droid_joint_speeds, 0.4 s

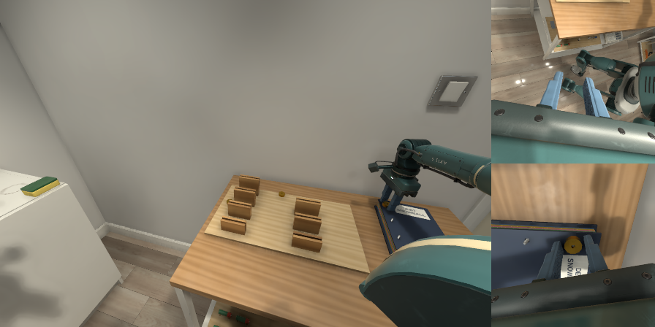R joints 52 90 -65 57 -84 79 -90, 306 -718 838, 0 -1 -100, 84 -55 0, 34. L joints 132 61 -106 100 -39 87 -24, 399 208 1132, -6 -56 -83, -91 -32 27, 32. Torso joints 329. Base. Head -28 30. Camera 109 -43 1282, 76 -41 -50, -48 -88 0

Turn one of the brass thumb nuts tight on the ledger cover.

[-0.05, 0.00, 0.05, 0.01, -0.01, 0.00, -1.67, 1.00, 0.00, 0.00, 0.00, 0.00, 0.00, 0.00, 0.00, 0.71, 0.000, 0.000, 0.000, 0.000, 0.00, 0.00]
